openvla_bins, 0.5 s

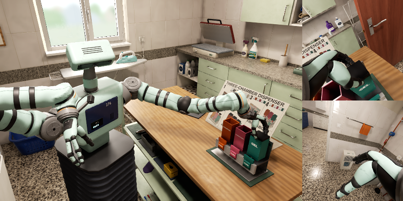R -199 159 663, 48 84 26, -6 33 -94, 81, tips 13 -10 103, 18 89 104, 3 90 105. L 476 150 941, 20 97 13, -89 23 -40, 45, tips 14 -12 104, 17 -70 105, 3 -70 105. Base. Camera 760, -3 -90 -43

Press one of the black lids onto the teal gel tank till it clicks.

128 128 128 128 128 128 255 128 128 128 128 128 128 128 128 128 128 127 128 128 128 128 95 128 128 128 128 128 128 128 128 128 128 128 128
